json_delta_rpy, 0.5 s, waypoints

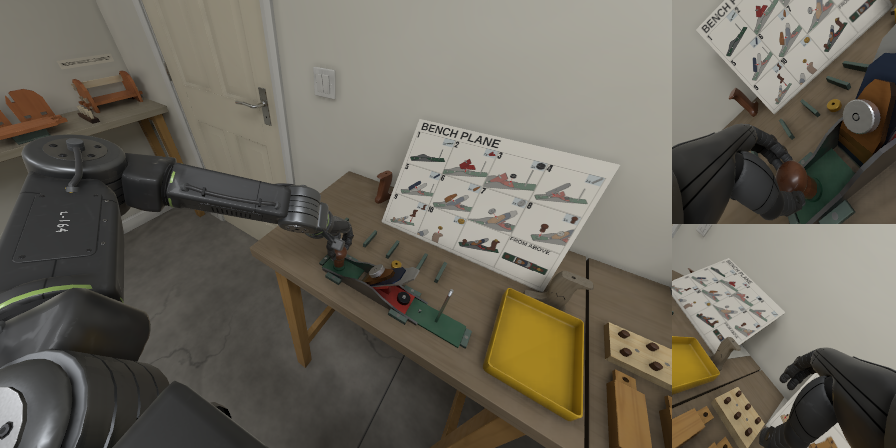R 431 -399 1041, 41 9 -91, 89 19 42, 52, tips 11 7 104, 18 72 105, 3 72 105, -8 31 50, -17 32 45. L 499 228 914, -2 -2 -100, -99 14 2, 30, tips 13 -18 104, 20 -61 105, 5 -61 105, -8 -35 47, -19 -36 43. Base. Camera 126 38 1378, 66 35 -67, 47 -88 0

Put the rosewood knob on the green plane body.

{"right": {"grip": 0.64, "thumb": {"thumb_x": 0.2, "thumb_y": 0.2, "thumb_z": -0.1}, "ring": {"ring_x": -0.1, "ring_y": 0.0, "ring_z": -0.4}, "little": {"little_x": 1.2, "little_y": -0.1, "little_z": 0.3}}, "left": {"position": {"x": 0.1, "y": 0.1, "z": -4.7}, "rotation": {"roll": 0.4, "pitch": -0.2, "yaw": -2.2}, "grip": 0.20, "thumb": {"thumb_x": 1.0, "thumb_y": -14.1, "thumb_z": -3.2}, "index": {"index_x": -0.9, "index_y": 7.3, "index_z": -1.3}, "middle": {"middle_x": -0.1, "middle_y": 7.3, "middle_z": -2.1}, "ring": {"ring_x": -0.1, "ring_y": 0.3, "ring_z": 0.4}, "little": {"little_x": 0.4, "little_y": 0.4, "little_z": 0.3}}}
